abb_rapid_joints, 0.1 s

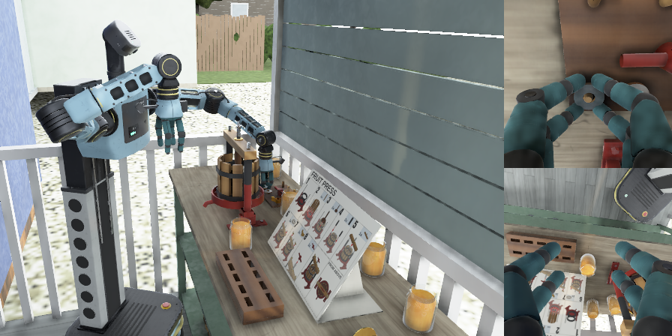R joints 134 71 -102 107 -67 114 91, 389 -333 389, 0 0 -100, -62 79 0, 57, tips 19 -37 131, 19 37 132, -19 36 131, -19 -36 131. L joints 86 41 -115 67 -82 64 -35, 554 309 25, 0 0 -100, 50 -87 0, 5, tips 19 11 130, 19 -11 130, -19 -12 130, -19 14 131. Torso joints 715. Base. Camera 849 -1420 742, -19 92 -34, 98 21 2
T_ROB_R: MoveAbsJ [133.8,71.2,-102.0,107.3,-67.0,113.6,91.3], vmax, fine, tool0;
T_ROB_R: g_MoveTo 57.2;
T_ROB_R: Set_thumb [18.6,-36.6,131.2];
T_ROB_R: Set_index [18.6,36.8,131.5];
T_ROB_R: Set_middle [-18.6,36.0,130.9];
T_ROB_R: Set_ring [-18.6,-36.2,130.7];
T_ROB_L: MoveAbsJ [86.2,41.5,-114.6,67.5,-81.9,63.9,-35.4], vmax, fine, tool0;
T_ROB_L: g_MoveTo 5.2;
T_ROB_L: Set_thumb [19.3,10.9,129.6];
T_ROB_L: Set_index [18.6,-10.5,130.2];
T_ROB_L: Set_middle [-18.6,-12.4,130.2];
T_ROB_L: Set_ring [-18.6,13.6,130.6];
Set_torso [714.9];
Set_base [0.0,0.0,0.0];

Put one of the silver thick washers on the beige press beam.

T_ROB_R: g_MoveTo 56.8;
T_ROB_R: Set_thumb [18.6,-36.4,131.2];
T_ROB_R: Set_index [18.6,36.9,131.5];
T_ROB_R: Set_middle [-18.6,36.3,130.9];
T_ROB_R: Set_ring [-18.6,-36.6,130.7];
T_ROB_L: MoveAbsJ [87.6,42.6,-114.5,69.3,-82.0,65.0,-34.8], vmax, fine, tool0;
T_ROB_L: g_MoveTo 0.0;
T_ROB_L: Set_thumb [18.5,5.8,128.1];
T_ROB_L: Set_index [18.6,-0.3,125.6];
T_ROB_L: Set_middle [-18.6,-1.8,126.1];
T_ROB_L: Set_ring [-18.6,1.7,126.1];
